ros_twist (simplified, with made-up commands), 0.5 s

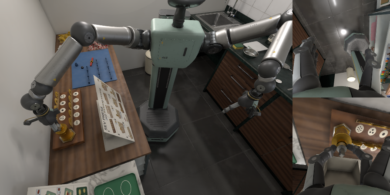R 540 -654 963, 0 1 -100, -82 -57 0, 25, tips 0 -21 145, 23 103 129, 0 21 147, -23 103 129. L 435 372 1015, 0 0 -100, 0 -100 0, 126, tips 0 76 145, 23 -74 147, 0 -74 147, -23 -74 147. Base. Camera 890 -183 1706, -61 2 -79, -2 100 4

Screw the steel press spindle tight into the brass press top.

right_twist: {linear: {x: 0.000, y: 0.000, z: -0.001}, angular: {x: 0.00, y: 0.01, z: -1.56}}
right_gripper: {position: 0.008}
right_thumb: {thumb_x: 0.000, thumb_y: 0.012, thumb_z: -0.003}
right_index: {index_x: 0.000, index_y: -0.022, index_z: 0.018}
right_middle: {middle_x: 0.000, middle_y: -0.020, middle_z: -0.008}
right_ring: {ring_x: 0.000, ring_y: -0.022, ring_z: 0.018}
left_twist: {linear: {x: 0.000, y: 0.000, z: 0.000}, angular: {x: 0.00, y: 0.00, z: 0.00}}
left_gripper: {position: 0.126}
left_thumb: {thumb_x: 0.000, thumb_y: 0.000, thumb_z: 0.000}
left_index: {index_x: 0.000, index_y: 0.000, index_z: 0.000}
left_middle: {middle_x: 0.000, middle_y: 0.000, middle_z: 0.000}
left_ring: {ring_x: 0.000, ring_y: 0.000, ring_z: 0.000}
cmd_vel: {linear: {x: 0.000, y: 0.000}, angular: {z: 0.000}}
